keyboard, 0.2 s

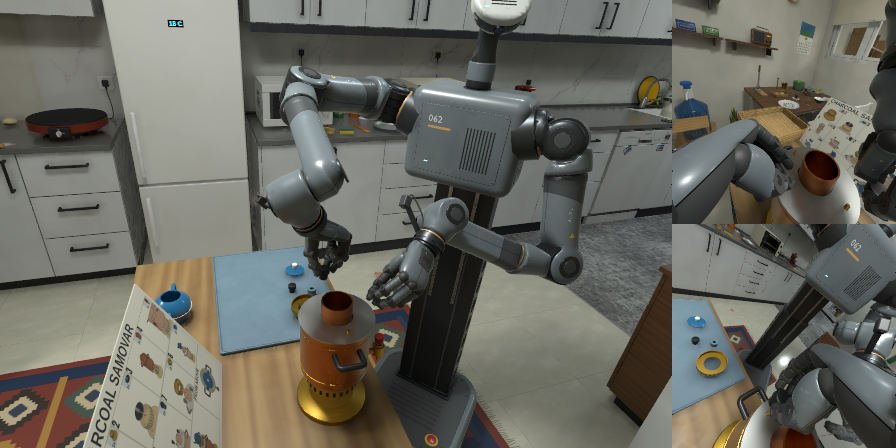R -3 475 707, -1 100 0, 70 1 71, 17, tips 17 29 123, 25 63 125, 6 63 124, -13 41 62. L 101 497 651, -71 71 -1, -1 0 100, 4, tips 16 -36 124, 24 -57 124, 6 -57 125, -13 -41 66. Base. Camera 781, 2 47 88, 100 -5 0

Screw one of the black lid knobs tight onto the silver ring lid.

R> d2 f10 s14 x15 thumb -1 -1 0 ring 0 1 0
